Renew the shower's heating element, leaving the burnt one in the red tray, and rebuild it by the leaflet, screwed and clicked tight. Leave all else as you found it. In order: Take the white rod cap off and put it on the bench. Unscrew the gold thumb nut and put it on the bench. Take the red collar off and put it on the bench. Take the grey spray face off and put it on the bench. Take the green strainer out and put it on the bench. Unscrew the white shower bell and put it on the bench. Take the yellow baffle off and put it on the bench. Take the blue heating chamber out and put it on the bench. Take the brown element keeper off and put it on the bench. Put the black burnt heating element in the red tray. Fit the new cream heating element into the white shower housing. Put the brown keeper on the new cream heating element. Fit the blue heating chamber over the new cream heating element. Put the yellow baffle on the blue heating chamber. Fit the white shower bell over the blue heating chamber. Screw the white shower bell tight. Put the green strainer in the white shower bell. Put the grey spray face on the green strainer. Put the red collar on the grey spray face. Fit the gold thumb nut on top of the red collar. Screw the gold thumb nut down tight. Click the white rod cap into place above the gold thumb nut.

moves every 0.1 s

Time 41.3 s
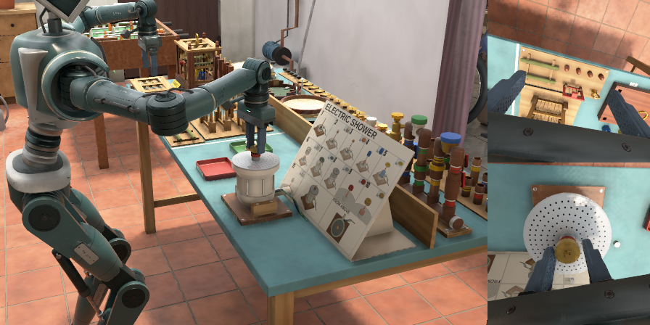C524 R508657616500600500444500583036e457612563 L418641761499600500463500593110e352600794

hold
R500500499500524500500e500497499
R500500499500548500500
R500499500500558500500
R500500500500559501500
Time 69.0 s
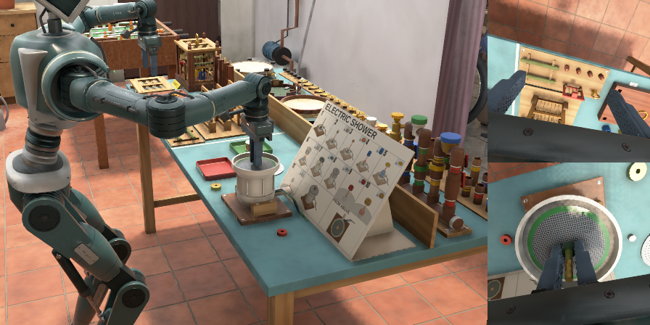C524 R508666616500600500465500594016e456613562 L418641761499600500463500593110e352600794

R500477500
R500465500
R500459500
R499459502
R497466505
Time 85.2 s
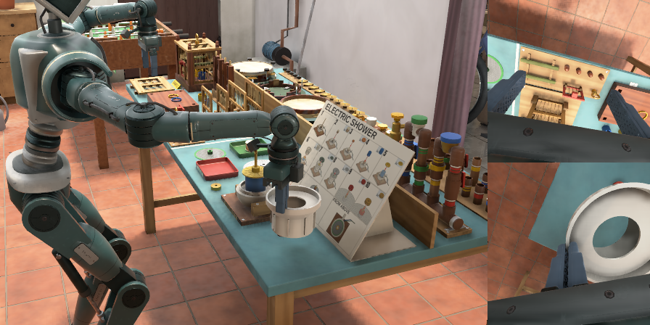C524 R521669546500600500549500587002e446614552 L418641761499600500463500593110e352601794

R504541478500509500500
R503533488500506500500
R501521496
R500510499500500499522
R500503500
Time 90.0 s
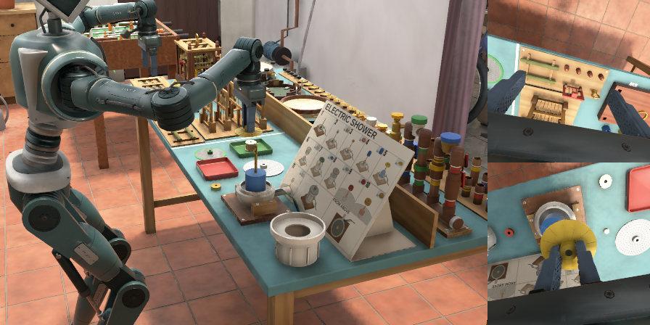C524 R503647626501600500465500594020e459610566 L418641761499600500463499593110e352600794

R485542538
R488547537
R490549536500500500500e510516520
R493551533e509516520
R495552528
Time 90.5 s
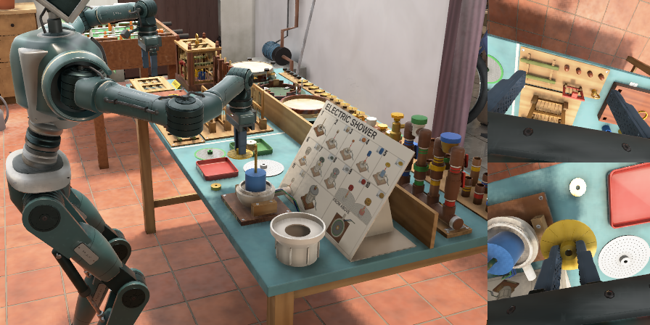C524 R498673645500600500465500594020e465618576 L418641761499600500463499593110e352600794

R496556521
R498555514
R499548507
R499538502
R500523501
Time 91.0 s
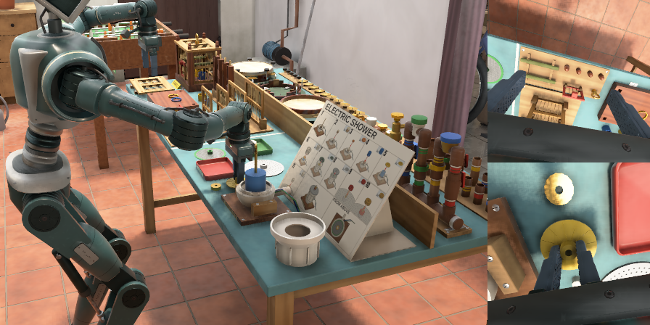C524 R497698650500600500465500594020e466629583 L418641761499600500463499593110e352601794

R500511500500500500517
R500503500
hold
hold
hold
hold
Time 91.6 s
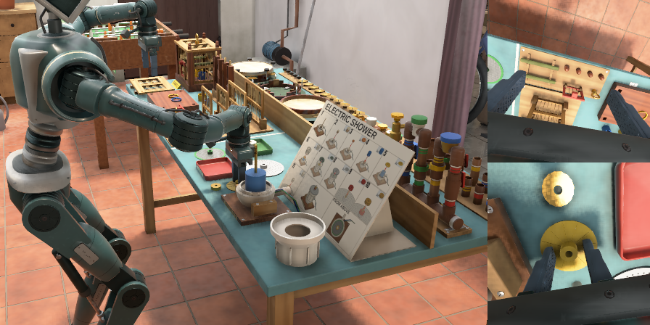C524 R497699650500600500465500594037e466630584 L418641761499600500463500593110e352601794

R500485499
R498471496501500499500
R493462488502500495500
R489461478503500491500
R490461471505500487500
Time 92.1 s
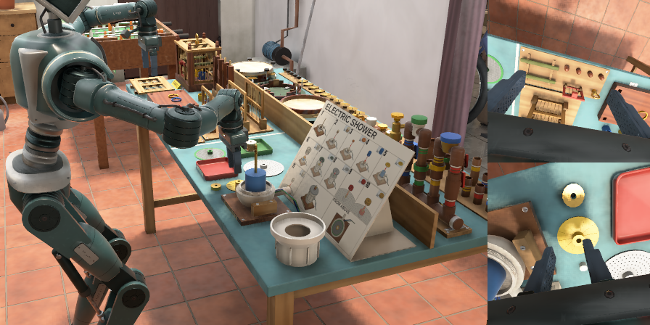C524 R494683644510599503465500594037e463624574 L418641761499600500463500593110e352601794

R493463468506500485540
R499467467507500484500
R504472468507500484500
R509477468506500484500
R513481469506500484500
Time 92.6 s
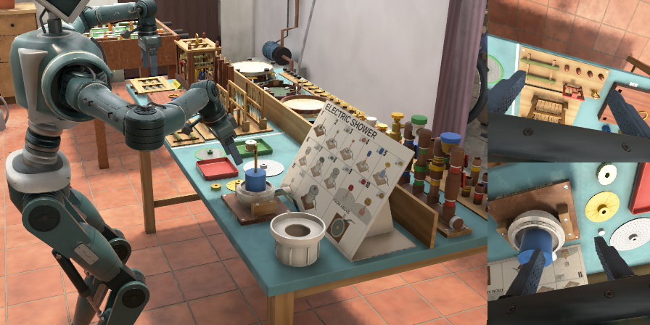C524 R495667626540591515465500594072e445616551 L418641761499600500463500593110e352601794

R515484470507501484500
R517486471507501484500
R517491477505500486500
R516497486503500490500
R518505496502500495500
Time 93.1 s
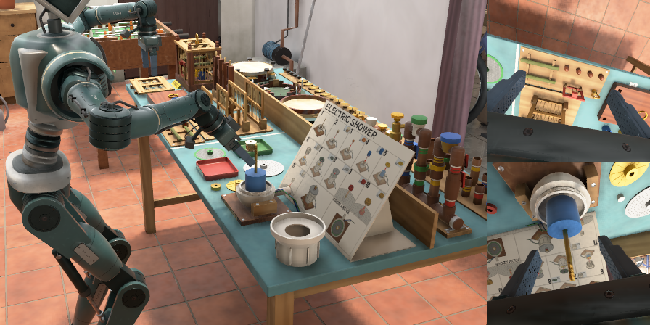C524 R503662614560577522465500594077e429611540 L418641761499600500463500593110e352601794

R518509503
R511507505
R504503502
hold
hold
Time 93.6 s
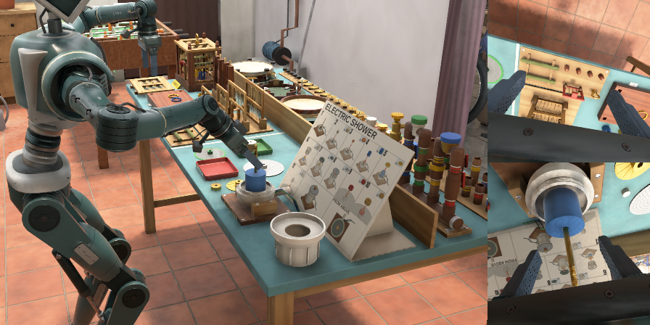C524 R507664615560576522465500594077e432612542 L418641761499600500463500593110e352601794

R502508501
R505517502
R506523503
R506524502
R504520502
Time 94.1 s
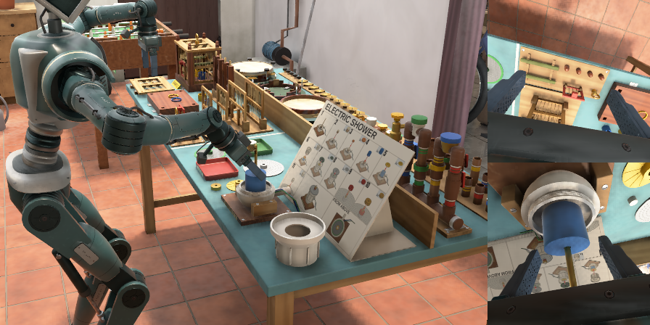C524 R510674616560577522465500594077e435615544 L418641761499600500463500593110e352601794

R502515500500500500460
R500508501500500500460
R500504500500500500460
R500501500500500500460
R500500499500500500460
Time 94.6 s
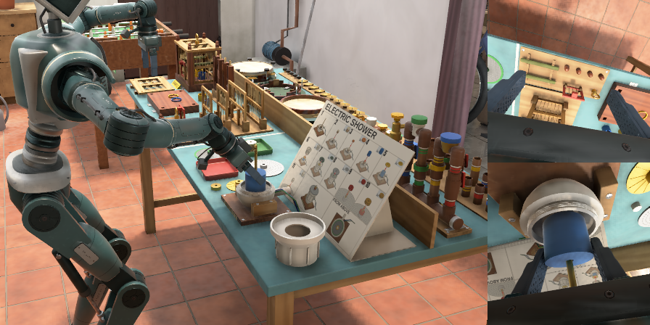C524 R510677617560577522465500594057e436616545 L418641761499600500463500593110e352601794

R500500500500500500490
R500500500500500500490
R500500500500500500490
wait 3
R500479500
R500458500
R499446500
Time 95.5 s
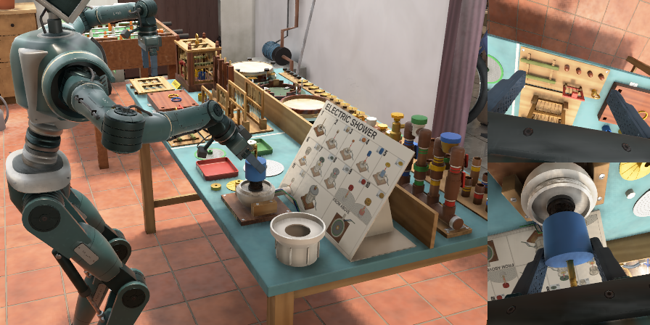C524 R510666616560577522465500594057e435614544 L418641761499600500463500593110e352601794

R500445500
R500445500
R500449498
R501463489500501500500
R502480476500503500500
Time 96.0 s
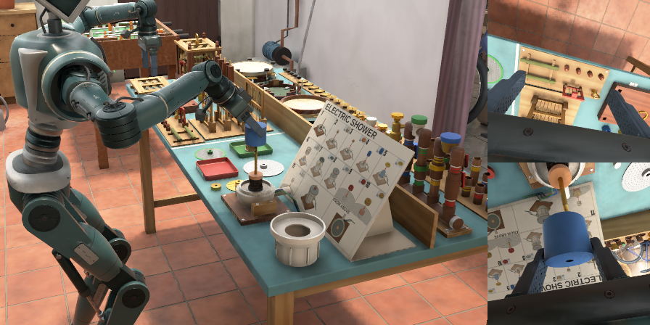C524 R510641613560577522466500594057e433611543 L418641761499600500463500593110e352601794

R502498462500505500500
R502514455500505500500
R502530458500505500500e471497487
R502539464500505500500e478499491
R501544470500505500500e484500494
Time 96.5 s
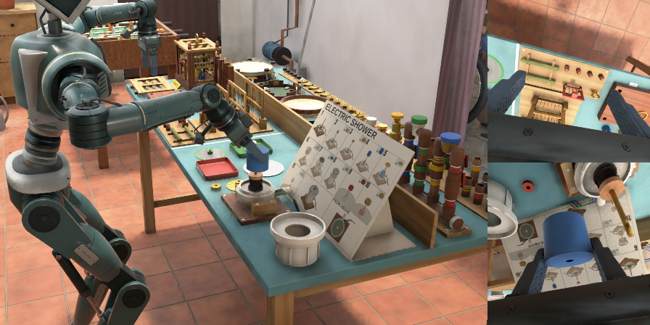C524 R511654592562577516475500597057e419609537 L418641761499600500463500593110e352601794

R500547472500504500500
R500548474500504500500
R500548475500504500500
R500548479500503500500
R500548483500503500500
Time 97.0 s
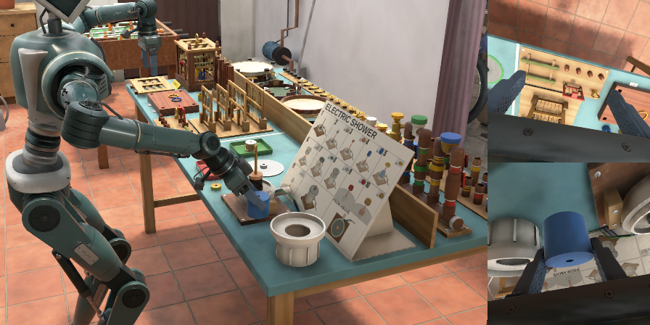C524 R510680579563577512481500598057e417608536 L418641761499600500463500593110e352601794

R500541490
R500532495
R500519499
R500509500500500500521
R500503500
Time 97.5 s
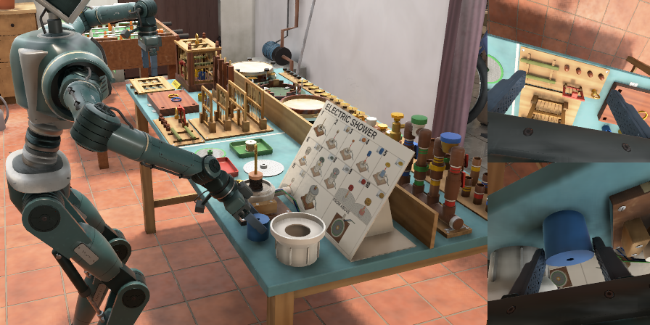C524 R510692577563577512482500598067e422610538 L418641761499600500463500593110e352601794

hold
hold
hold
hold
R499484502
R498469506500499500500
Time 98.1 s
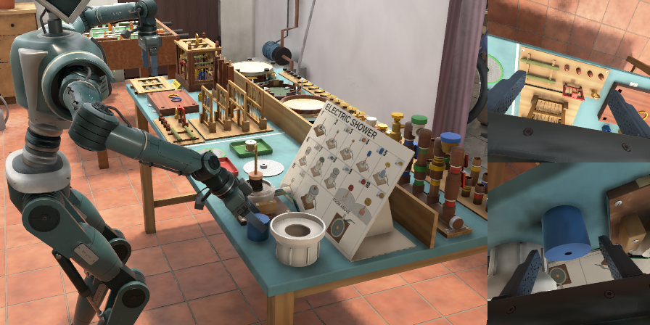C524 R510688578563577512482500598078e421610537 L418641761499600500463499593110e352601794

R494462519500497500500
R489465533500495500482
R486471543500494500500
R485477548500493500500
R485481550500493500500
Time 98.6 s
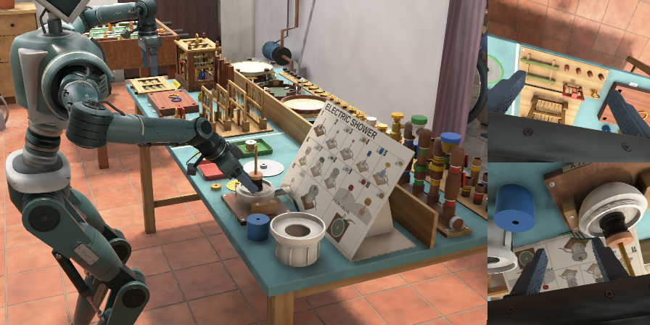C524 R504672598562577518472500596060e419608537 L418641761499600500463499593110e352601794

R487484550500493500500
R499495542500494500500
R513507533500496500500
R520514522
R520513512500499500460
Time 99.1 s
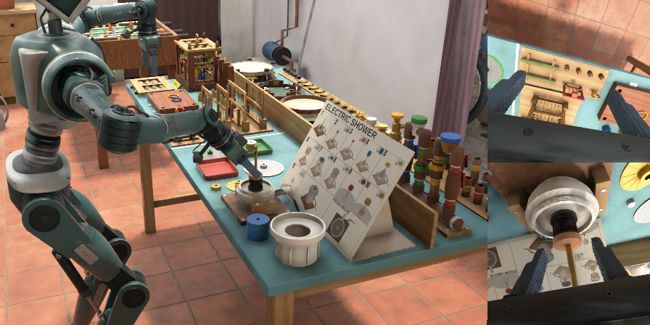C524 R508673616560577522465500594060e433614543 L418641761499600500463499593110e352601794

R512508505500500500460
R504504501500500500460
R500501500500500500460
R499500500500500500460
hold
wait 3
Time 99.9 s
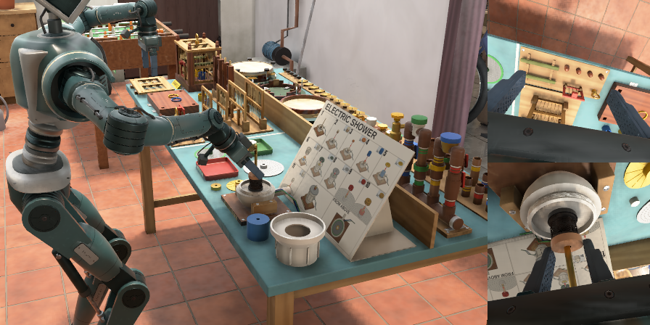C524 R510674617560577522466500594038e436615544 L418641761499600500463500593110e352601794

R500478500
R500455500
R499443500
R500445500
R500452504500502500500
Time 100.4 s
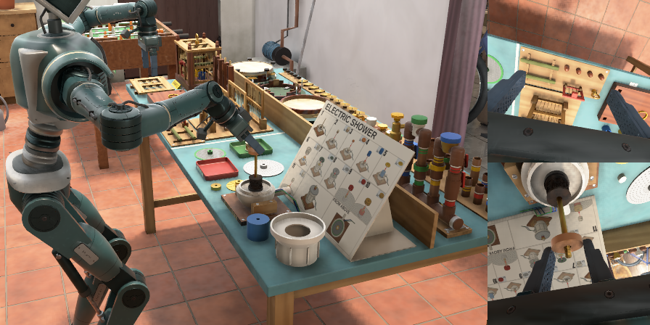C524 R510653617560577522466500594039e434612543 L418641761499600500463499593110e352601794

R502463508500506500500e514494509 Le499500500
R507486517500515500500
R512506526499522500500
R515523533499527500500
R517530534500529499500
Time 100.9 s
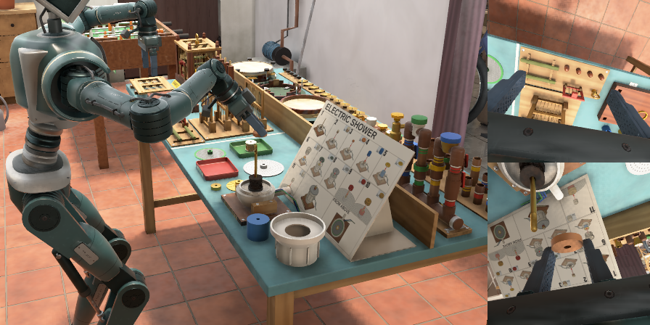C524 R515648627564577503495500600038e451613557 L418641761499600500463499593110e352601794

R518535534500529499500
R518538534500528500500e536515563
R518540533500527500500
R518541533500527500500
R517542532500526500500
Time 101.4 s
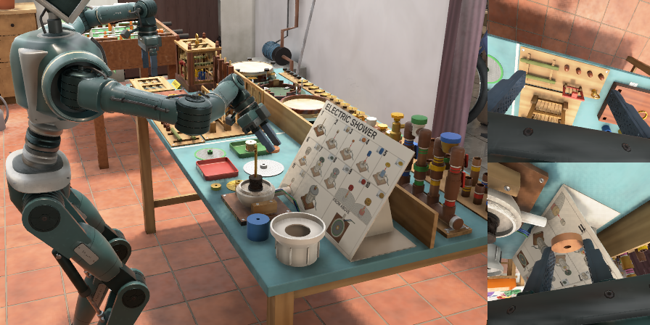C524 R525669645557577470546501589038e470622591 L418641761499600500463499593110e352601794

R517542531501525499500
R515543528501522499500
R513544524501518500500
R508541516500512500500
R504536508501506500500
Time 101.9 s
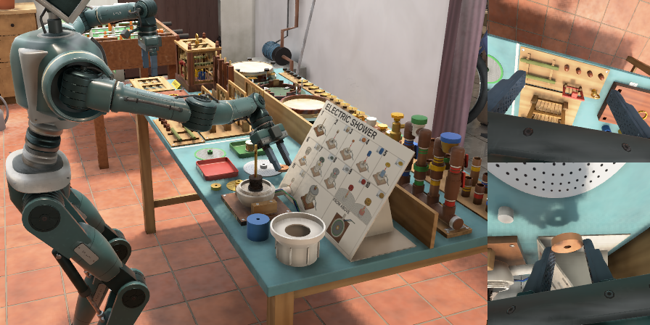C524 R532691658542576451575501566038e469633624 L418641761499600500463499593110e352601794

R502526502
R502514499501500500524
R501505500
hold
hold
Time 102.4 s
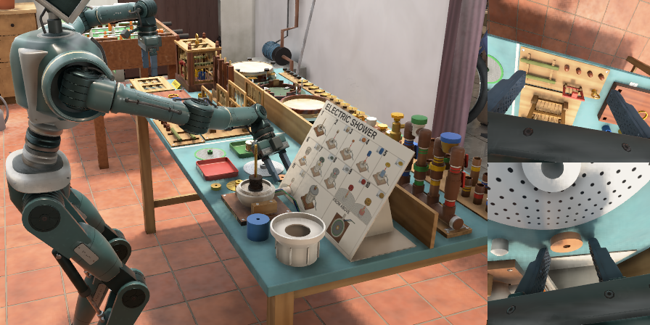C524 R532699659541577451577500564056e467636627 L418641761499600500463500593110e352601794

hold
hold
hold
hold
R498485499500499500500
R495471497500497500500
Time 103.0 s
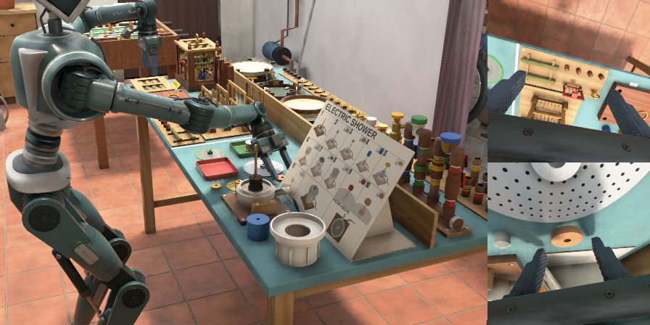C524 R532694659542577452576500565060e468635626 L418641761499600500463500593110e352601794

R487470490500492500500
R478479484500488500500
R473484479500484500500
R468484475499481501500e498494441
R465484471499478501500
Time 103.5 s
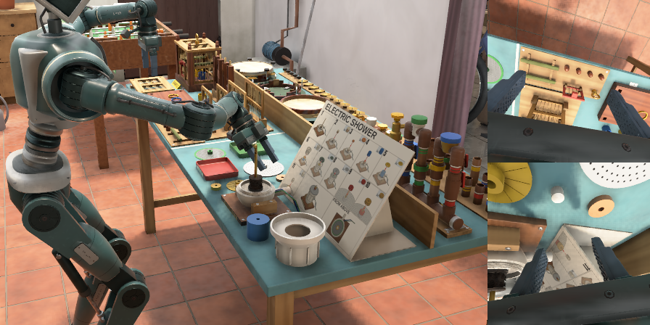C524 R518683649554576465554500584060e470629600 L418641761499600500463500593110e352601794

R465483467500475500500
R467481464500473500500
R471481463500473501500
R476481462500472501500
R482481462500471500500
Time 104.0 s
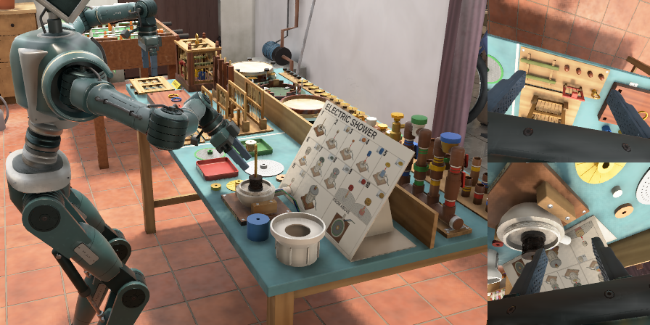C524 R502672630564577496507500600060e456620563 L418641761499600500463500593110e352601794

R488483462500472500500
R496487463500473501500
R506496471500477500500
R519514484500484499500
R525529496500491500500
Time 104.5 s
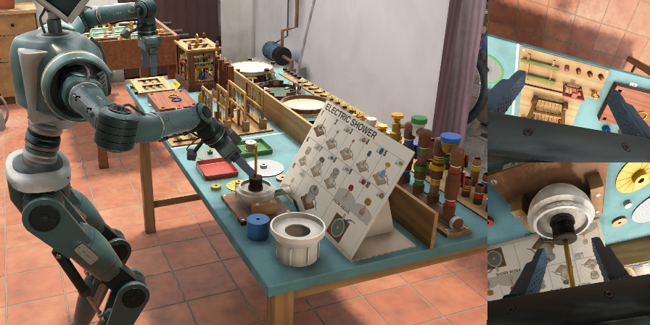C524 R505672615561577521467500594060e432613542 L417641761499600500463500593110e352601794

R522530503
R514521504500499500460
R506510503500500500460
R502503501500501500460
R500500500500501500460
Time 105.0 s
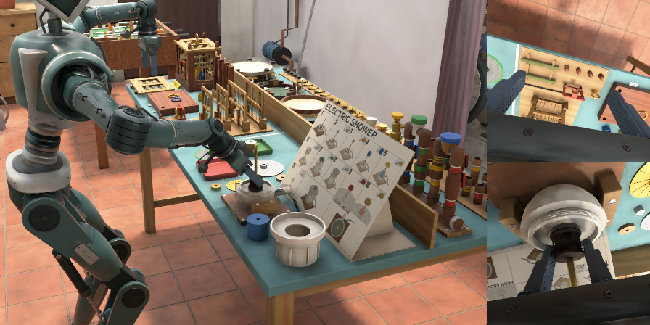C524 R510680616560577522466500594037e437615545 L418641761499600500463499593110e352601794

R500500500500500500490
R500500500500500500490
R500500500500500500490
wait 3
R500494501
R500487501
R499481500
R499485500
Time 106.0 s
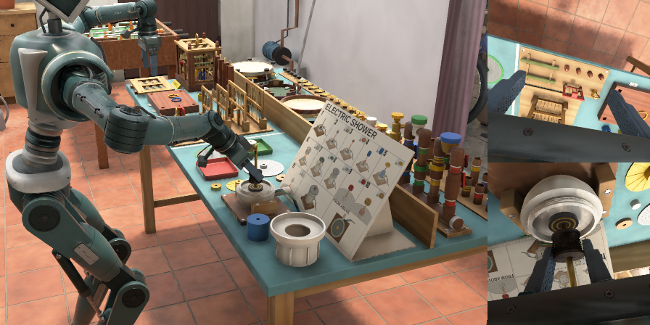C524 R510675616560577522465500594037e436614545 L418641761499600500463500593110e352601794

R500492500
R500497500
hold
hold
R500489500
R500476500
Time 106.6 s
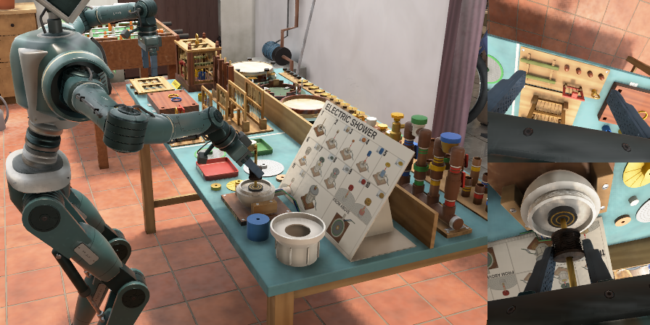C524 R510672617560577522466500594037e436614544 L418641761499600500463499593110e352601794

R500465500
R500459500
R500456500
R500457501
R499460503500501500500
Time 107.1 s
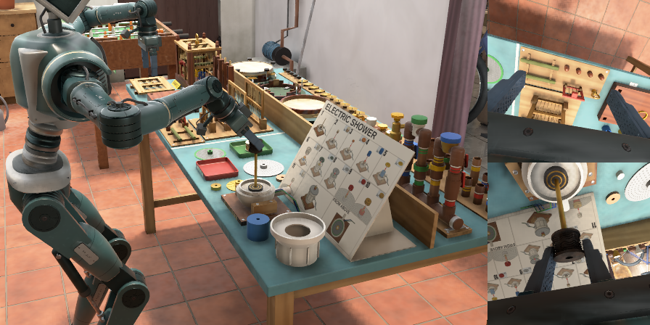C524 R510650617560577522466500594037e434611543 L418641761499600500463499593110e352601794

R497469506500504500500
R494487514500510499500
R490506522500514500500
R485518531499516500500e534502525
R482524537499516500500e540504535
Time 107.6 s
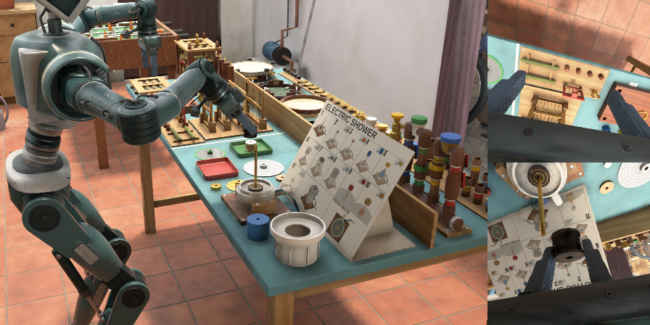C524 R506646626563577510484500599037e445611551 L418641761499600500463499593110e352600794

R480525540500514500500e540506541
R479526542500512500500
R479525541500510500500
R479526542500508500500
R479526542500507500500
